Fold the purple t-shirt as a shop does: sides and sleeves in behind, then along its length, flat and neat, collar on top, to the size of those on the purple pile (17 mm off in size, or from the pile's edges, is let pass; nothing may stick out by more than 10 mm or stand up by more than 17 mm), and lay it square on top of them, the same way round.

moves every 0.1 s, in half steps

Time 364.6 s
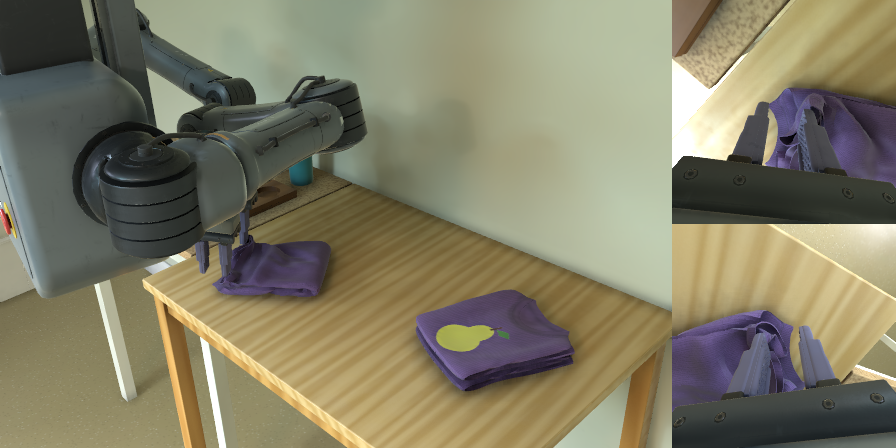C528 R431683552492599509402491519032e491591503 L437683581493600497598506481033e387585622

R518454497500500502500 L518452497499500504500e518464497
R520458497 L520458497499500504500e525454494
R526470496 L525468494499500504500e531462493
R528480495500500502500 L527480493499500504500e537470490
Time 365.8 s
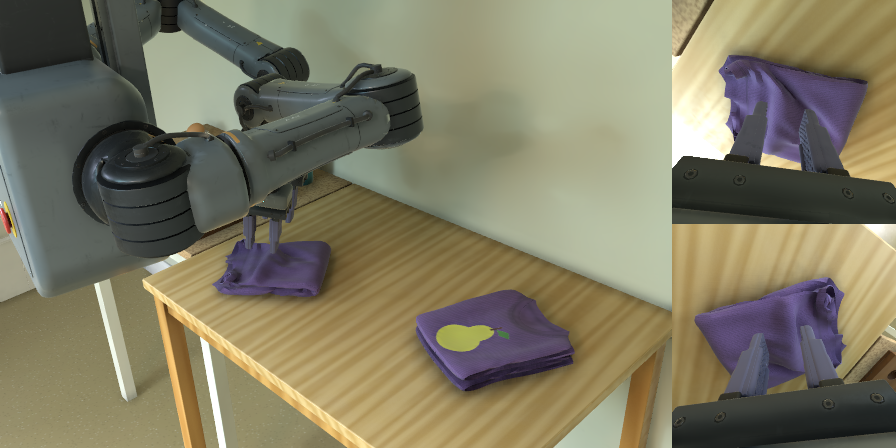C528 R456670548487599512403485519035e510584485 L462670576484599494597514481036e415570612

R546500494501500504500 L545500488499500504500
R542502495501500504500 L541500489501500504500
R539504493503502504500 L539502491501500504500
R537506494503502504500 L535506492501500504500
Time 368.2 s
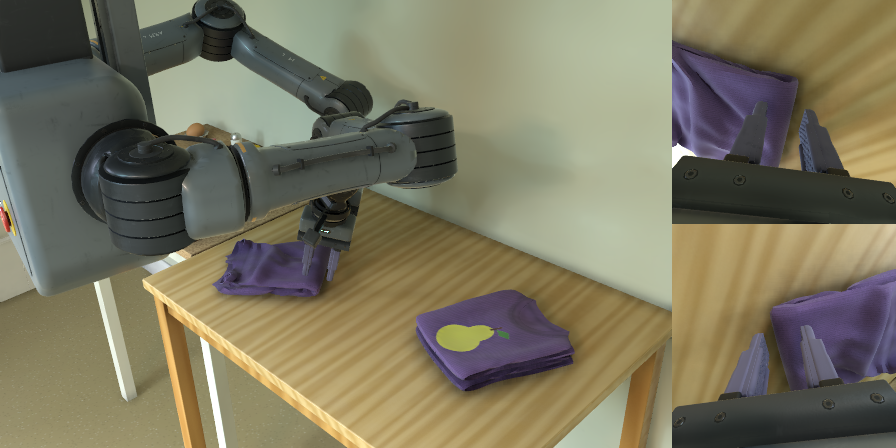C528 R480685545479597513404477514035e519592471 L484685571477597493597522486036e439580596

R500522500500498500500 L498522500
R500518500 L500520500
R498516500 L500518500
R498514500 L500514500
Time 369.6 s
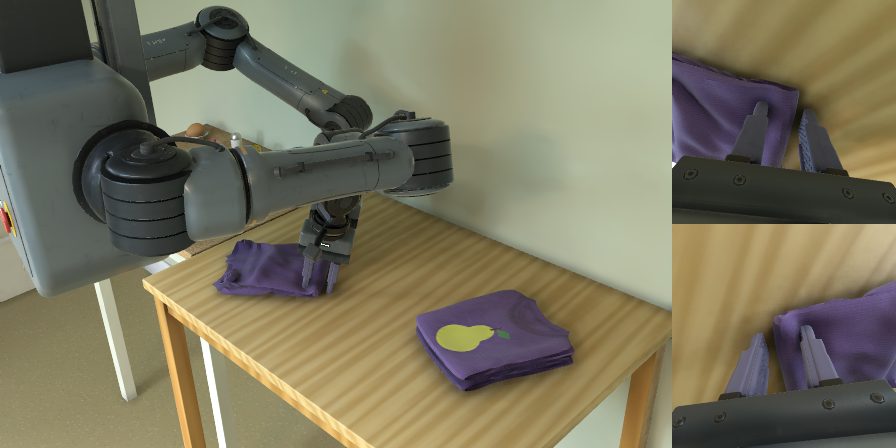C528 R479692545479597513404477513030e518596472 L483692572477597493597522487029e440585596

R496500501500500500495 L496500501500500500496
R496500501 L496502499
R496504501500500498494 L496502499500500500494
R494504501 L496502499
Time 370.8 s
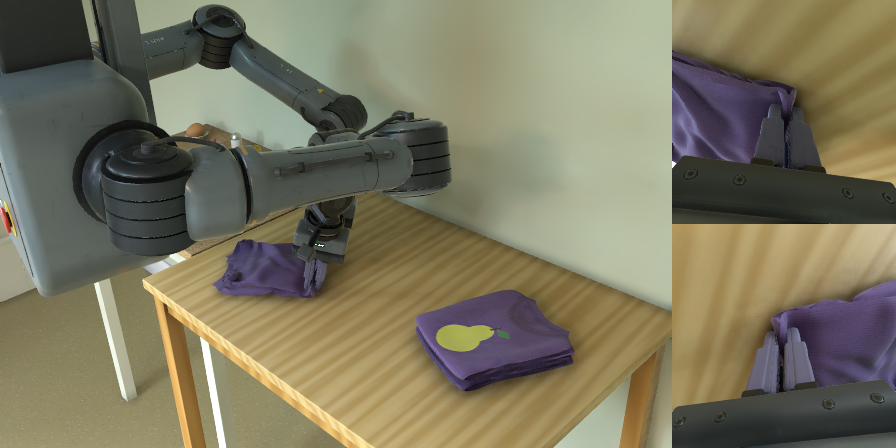C528 R477692546480597514403478513009e518596473 L481691572477597493597522487009e438584598

R496504499500500500497
hold
R496504499500500500497 L496504499500500502497
hold
R498504498498500500497 L496506501500500500497
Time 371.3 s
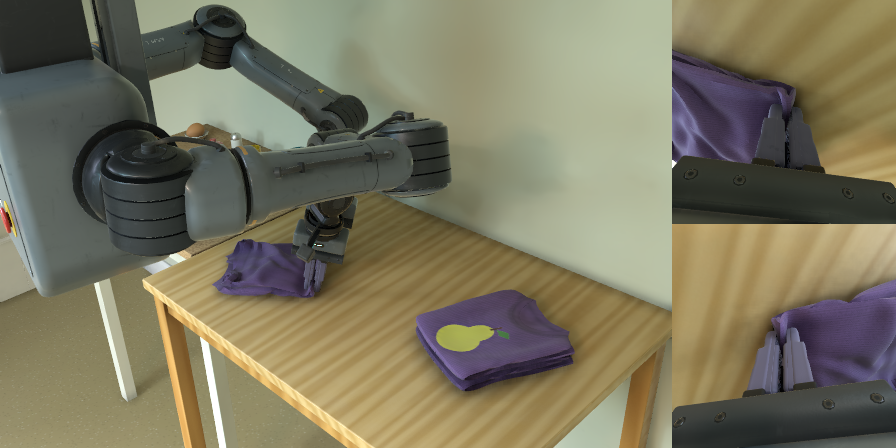C528 R477692546480597514403478513008e518596473 L481691572476597493597523487008e438584598

hold
hold
R496494499500500502500 L494496499
R494486499 L492488499498500500500
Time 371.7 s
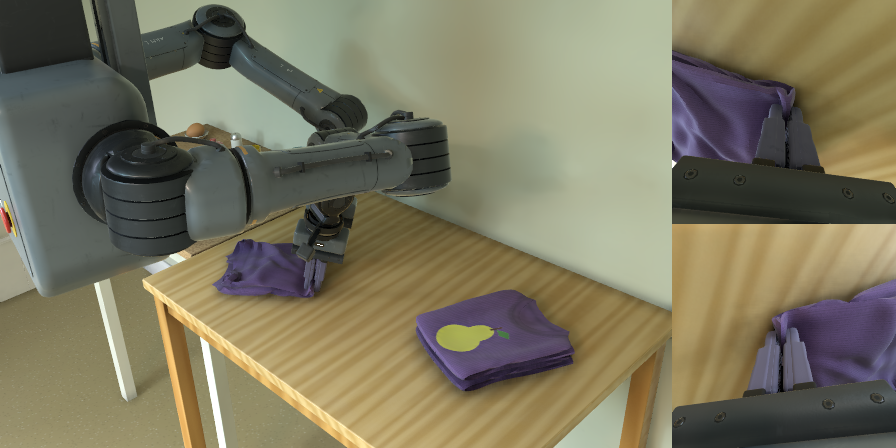C528 R477691546479597513403478513007e518596473 L480691572477597493597522487007e438584598

R494482501 L490484502
R494478501 L492482501
R494476501 L494478501
R492476499 L494474501
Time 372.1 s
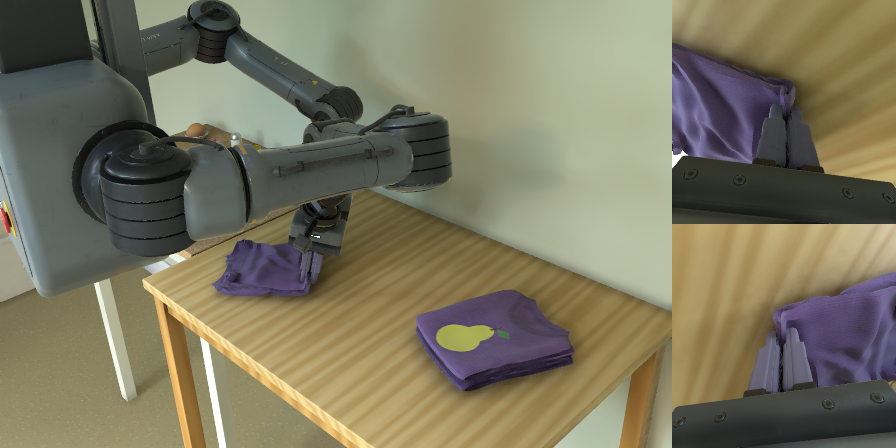C528 R475686546479597513404477513007e518594473 L479687572477597492597522487007e435581600

R490472502 L492470501
R492468503500500498500 L490470502
R492468501 L490468502500500500500
R490466502 L490464502500500498500
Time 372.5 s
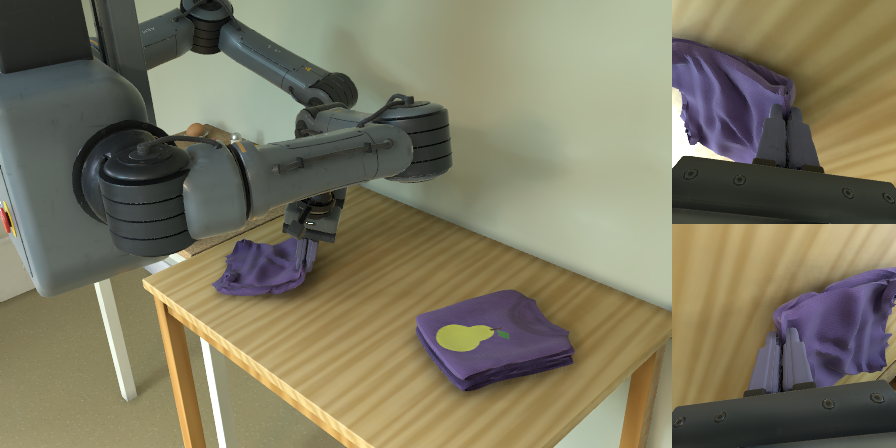C528 R473680546480597513403478513007e518591474 L477680572477597492597522487007e432577602

R490462502500500498500 L490462502
R490460500e497470505 L490462502e490488504
R488460500500500498500 L488460502500500498500e484462503
R488458502499500496500 L488456502499500496500e476444504
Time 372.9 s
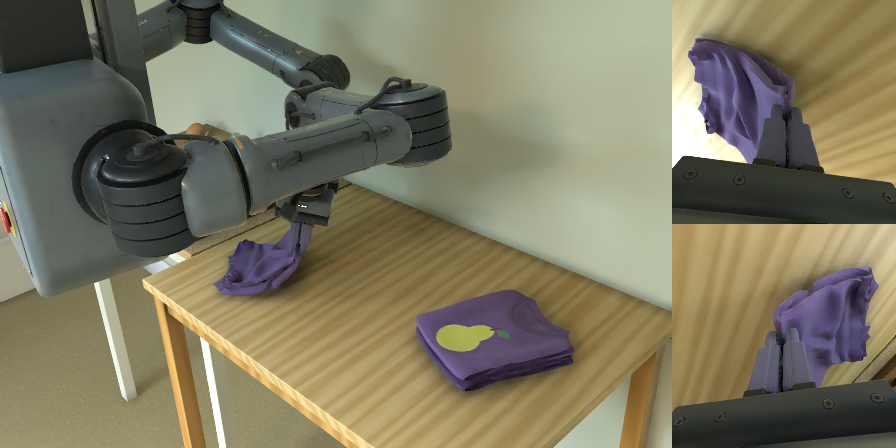C528 R471671546481597513403480513007e517585474 L475671573478597492597520487007e428571604

R486456502499500496500 L486454502499500494500e474454504
R486454502499500494500 L486454502499500494500
R488452502499500494500 L486454502499500494500
R488452502499500494500e484450513 L488454502499500494500
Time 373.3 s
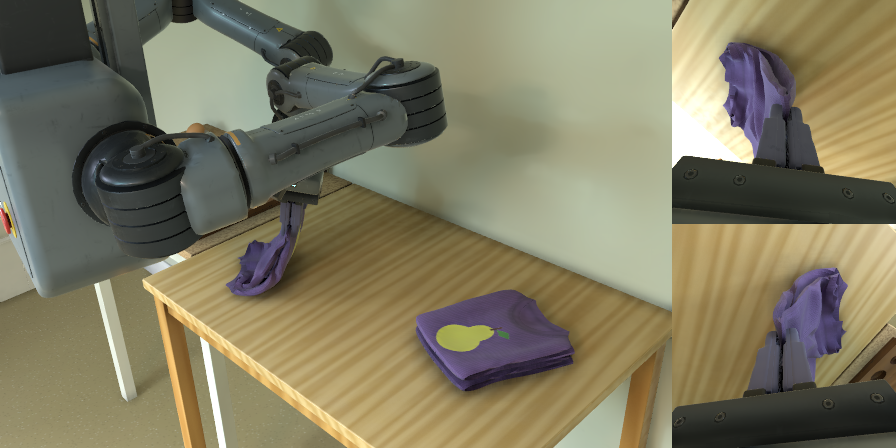C528 R468661547485598513402483514007e516578476 L471661573483598492598516487007e421563606

R490456502499500492500e482438511 L490456502499500494500
R492458501499500492500e483448509 L492458501499500494500
R492458499497500494500e485462507 L494458501499500494500e472468503
R494460501499500494500e485466507 L496460501499500492500e471460497
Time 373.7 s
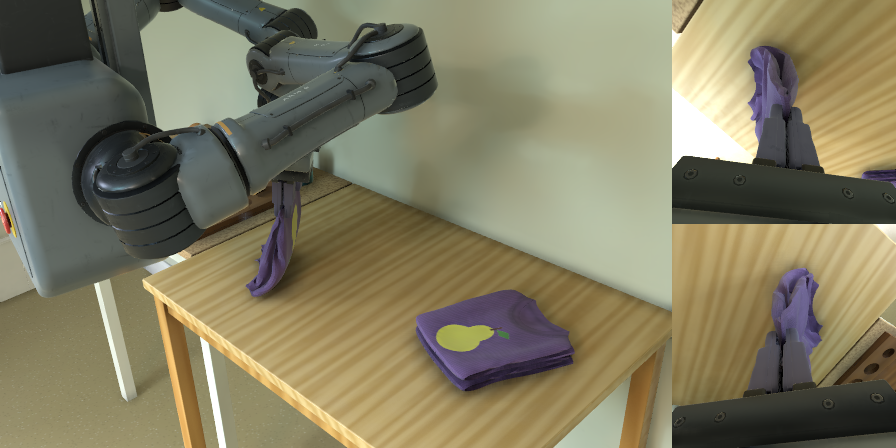C528 R466651547490599512402489514007e512567478 L470652573488599491598511487007e414557608

R496462501499500492500e483458505 L496462501499500492500
R496464499499500492500e476448504 L496464501499500494500
R498466500499500492500e478454504 L498466500499500494500
R500470500499500494500e482468503 L498470500499500494500
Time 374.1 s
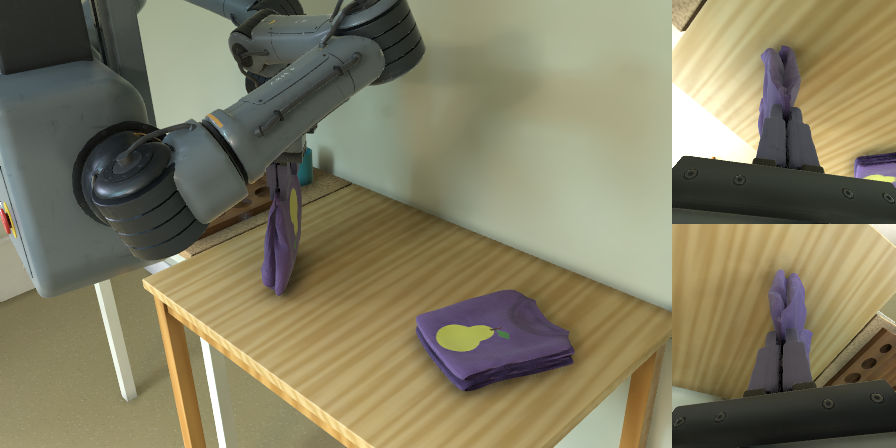C528 R466643547496599511401495514007e508557479 L469644573493599490599505487007e408552609

R500472502499500494500e484472503 L498472500499500494500
R500474500499500494500e482468501 L500474500499500494500
R500474500499500494500e480464499 L502474500499500494500
R502478500499500494500e480466499 L502478500499500494500
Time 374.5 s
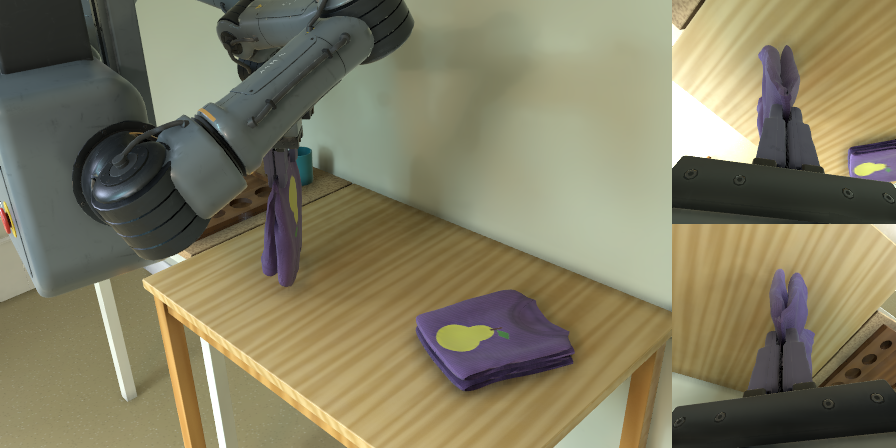C528 R465637547501599511401499514007e504550479 L469638574498599489599501486007e404550609

R502480500499500494500 L500480500499500494500
R502482500499500496500 L502482502
R500484500499500496500 L502484502499500496500
R502484500499500496500 L502486500499500496500
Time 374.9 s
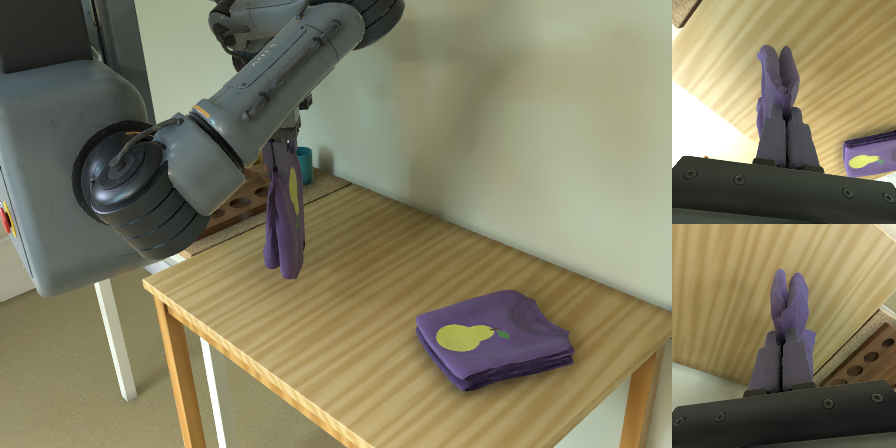C528 R466633547504599510401503514007e501546479 L469633574501599489599497486007e401549610

R502488500499500496500 L502488500499500496500
R504490499 L502490500
R502494500500500498500 L502494500
hold
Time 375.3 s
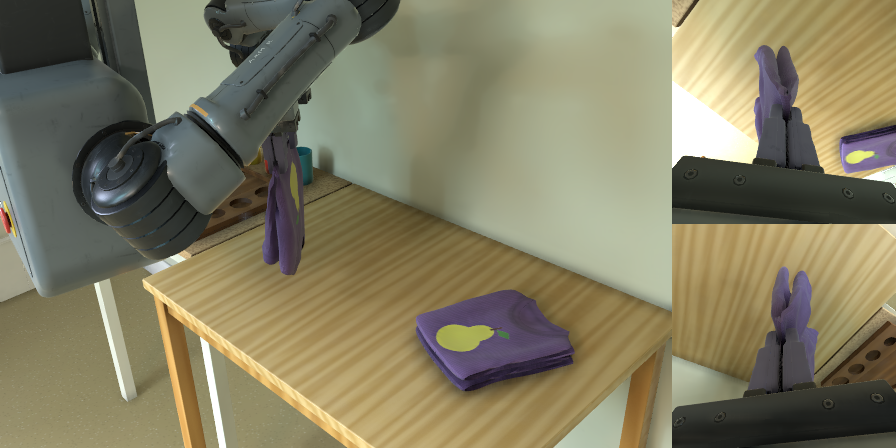C528 R466631547506599510401505514007e500545479 L470631573503599489599495487007e400549610

hold
hold
hold
hold
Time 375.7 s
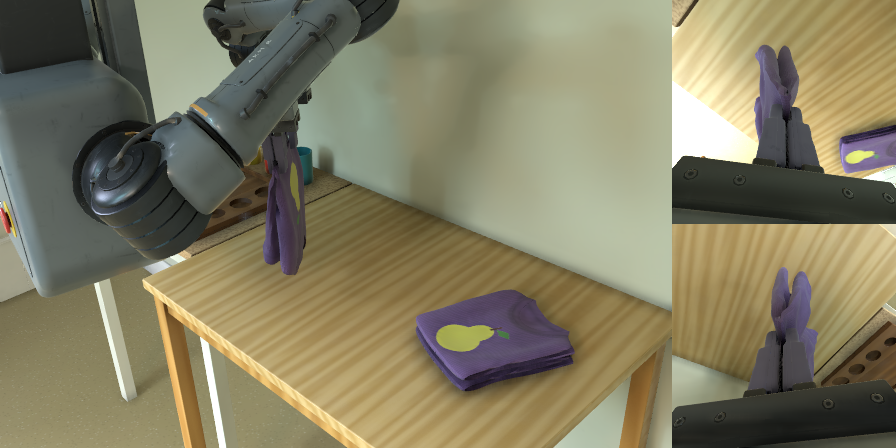C528 R466631547506599510401505514007e500545479 L470631573503599489599495486007e400549610

hold
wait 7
R504498499500498498500e493490497 L504498499500500498500
R508498499e489482496 L508496497501500496500
R511496496499498496500e489480494 L511494496501500496500
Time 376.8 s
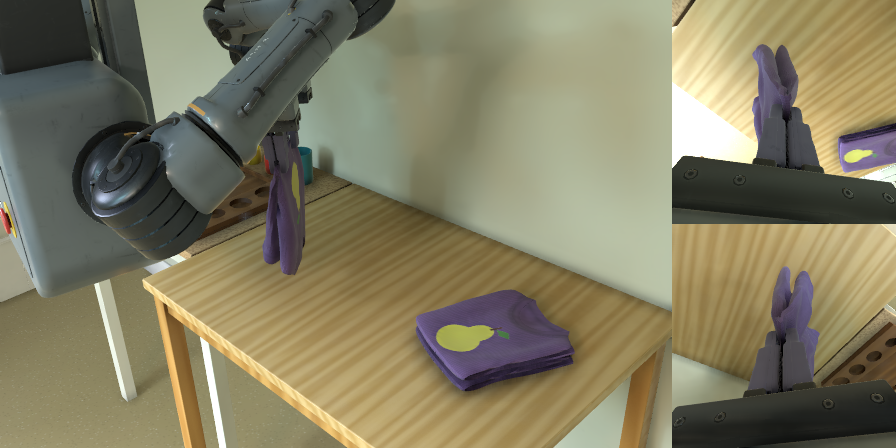C528 R467631547507599510401506513007e499543479 L470631573505599489599494487007e400549610

R515494495e490480491 L515492495499498496500
R519492495499498496500 L517492495499498496500
R523492492499498494500 L519492493499498494500
R527492491499498494500 L523492490499498494500
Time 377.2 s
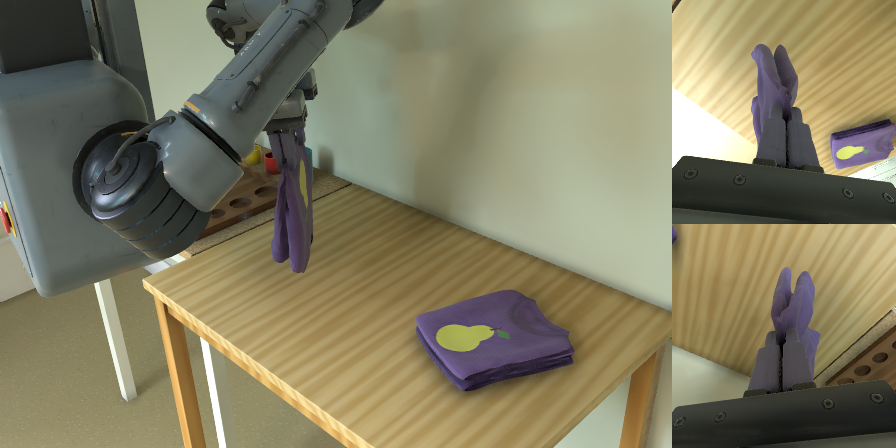C528 R471630546510599509401509511007e498539477 L474629572508599489599491488007e401548609

R529490491499496494500 L527492489499496494500
R533490488499496492500 L531490489499496492500
R536490486499496492500 L532490488499496492500
R540490485499496492500 L536490486500494490500
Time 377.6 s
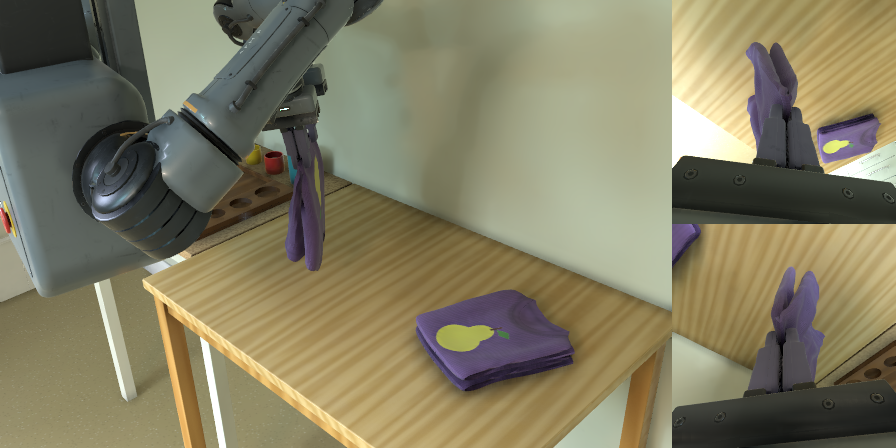C528 R478627543515598509401514508007e499537473 L480627570513598488599486491007e404548608

R544492484500496490500 L540492483500494490500
R548494482500494488500 L542492483498494490500
R551494479498494488500e503486473 L545494480498496488500e522494488
R557492476498494488500e505486469 L551494475500494488500
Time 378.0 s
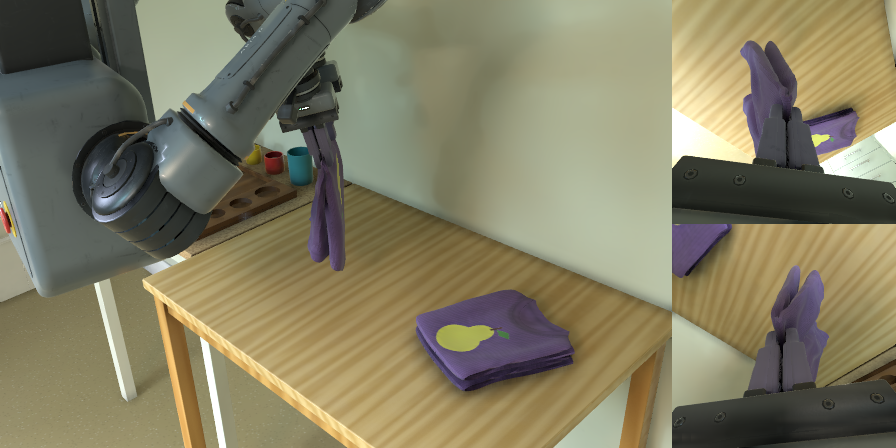C528 R489626539522597509403522505007e500535468 L490626565521597488597478495007e408547606

R560494473500494488500e500480464 L554494472500492488500
R564496471500494488500e495472460 L556494470500494488500
R566494468500492486500e499478462 L560494469500494486500
R570494468500492486500e509490460 L563494467500492486500
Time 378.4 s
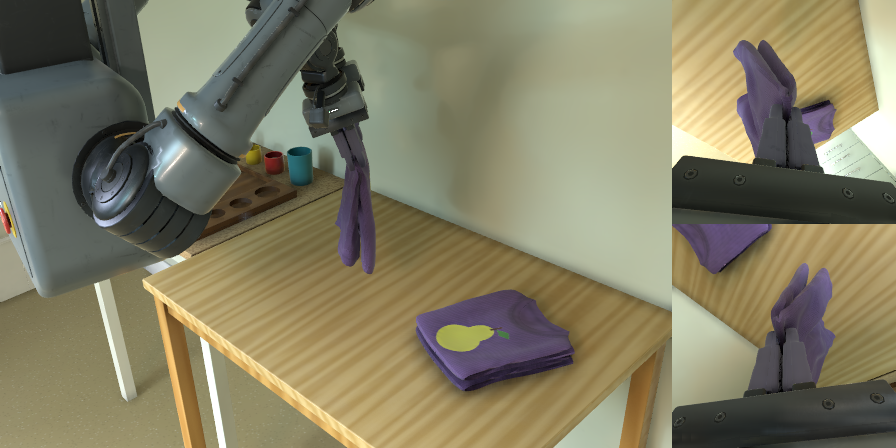C528 R503625533531595510405531499007e500531460 L502625559531595490595469500006e416547602

R571494465500492486500e513496457 L565496465500492486500
R573496465502492486500e515498455 L565496465502492486500
R573498465502492486500e519502454 L565496465501492484500
R573498465502492486500e525512455 L567496464501492484500
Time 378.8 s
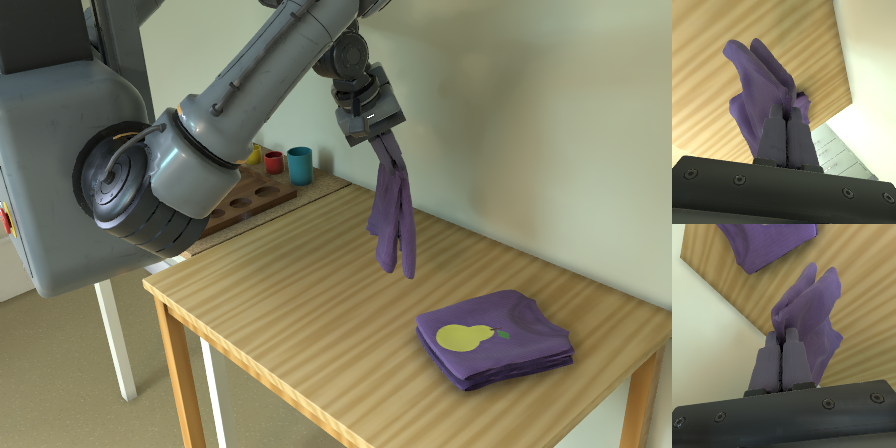C528 R519624525540591513409541494007e504531450 L517624551541591492591459506006e426548596

R574498467501492484500 L565498467501492484500
R574498467501492484500 L565498467501490484500
R572500469501492484500 L564500469501490484500
R572500469501490484500 L566500468501492484497
